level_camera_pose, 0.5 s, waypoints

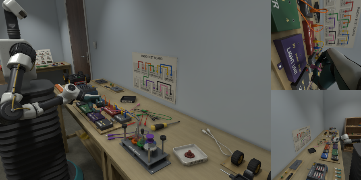R -218 460 1006, 58 70 -42, 63 -6 77, 1, tips 17 35 106, 19 56 107, 6 46 62, -10 44 56, -22 42 51. Base. Camera 533, -1 31 95, 100 3 0
R446615501558570458563494577001t500500500i500500500m500500500r500500500l500500500 B500500500

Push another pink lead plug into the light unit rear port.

R446616501561566456563494578000t501511494i502490493
